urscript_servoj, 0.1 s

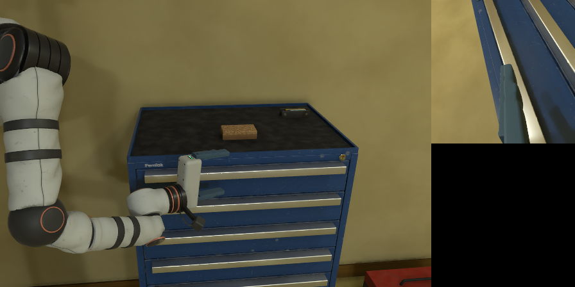R joints -27 22 90 -116 -25 53, 422 -293 930, 95 -29 -13, -12 4 -99, 96. Torso joints 876. Camera -221 -803 1415, 71 58 -40, 63 -78 0
servoj([-0.4651, 0.3758, 1.5688, -2.0287, -0.4399, 0.9236])
rq_move(1)
set_torso([0.876])

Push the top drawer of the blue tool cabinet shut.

halt
